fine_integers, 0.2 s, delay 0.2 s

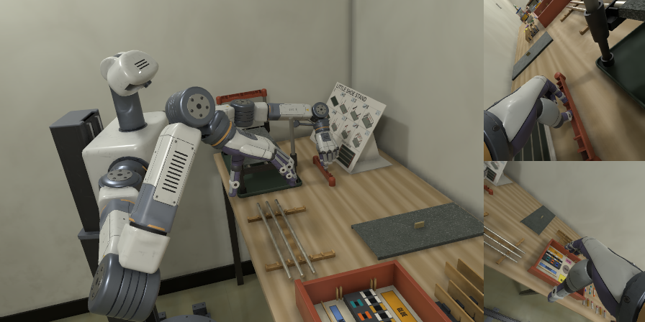R 411 -325 1184, 5 3 -100, 95 29 6, 96, tips 15 -12 123, 21 106 124, 4 106 125, -13 107 122, -28 104 102. L 634 424 834, 0 0 -100, -19 98 0, 8, tips 15 -29 124, 16 -62 125, 7 -44 71, -10 -40 62, -21 -39 56. Base. Camera 453 -1037 1572, -9 90 -42, 99 5 -11
41089,-32466,118378,18526,25050,905,9600,1496,-1205,12306,2111,10565,12424,396,10633,12532,-1254,10668,12163,-2815,10436,10223,63368,42403,83412,-3041,31253,-6,817,1526,-2944,12427,1577,-6168,12520,676,-4354,7067,-978,-4000,6228,-2080,-3941,5607,0,0,0

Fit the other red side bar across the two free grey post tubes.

41085,-32466,118383,18524,25052,910,9600,1492,-1200,12307,2113,10562,12425,393,10631,12533,-1256,10666,12164,-2816,10434,10224,63443,42361,86839,-624,30597,-3,0,1593,-3964,12182,1718,-5148,12216,679,-4360,6650,-976,-4022,5817,-2080,-3941,5407,4,-17,1
